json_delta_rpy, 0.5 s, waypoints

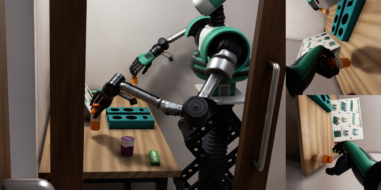R 327 -503 136, 36 -33 -87, 68 74 0, 69, tips 15 5 124, 21 89 125, 4 89 126, -13 90 122, -28 91 109. L 537 143 110, 53 -8 -85, 15 99 -1, 37, tips 16 -21 124, 21 -73 125, 4 -73 126, -12 -66 122, -28 -68 109. Base. Camera 466 1771 699, -7 -95 -29, -100 6 6

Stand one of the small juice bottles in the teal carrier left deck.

{"right": {"position": {"x": -0.1, "y": -0.2, "z": -0.1}, "thumb": {"thumb_x": 0.1, "thumb_y": -0.2, "thumb_z": 0.4}, "index": {"index_x": 0.0, "index_y": -0.6, "index_z": 0.5}, "middle": {"middle_x": 0.0, "middle_y": 0.2, "middle_z": 0.0}, "ring": {"ring_x": 0.0, "ring_y": -0.2, "ring_z": 0.0}, "little": {"little_x": 0.0, "little_y": -0.2, "little_z": -0.3}}, "left": {"position": {"x": -69.8, "y": -90.5, "z": 36.4}, "rotation": {"roll": 0.3, "pitch": 0.4, "yaw": -11.6}, "grip": 0.23, "thumb": {"thumb_x": 1.4, "thumb_y": -22.3, "thumb_z": -5.9}, "index": {"index_x": -0.6, "index_y": 13.9, "index_z": -2.9}, "middle": {"middle_x": 0.5, "middle_y": 9.2, "middle_z": -2.9}, "ring": {"ring_x": 0.0, "ring_y": 0.2, "ring_z": 0.0}, "little": {"little_x": 0.0, "little_y": 0.2, "little_z": 0.0}}, "base": {"forward": -0.1, "left": 0.1, "turn_left": 0.0}}
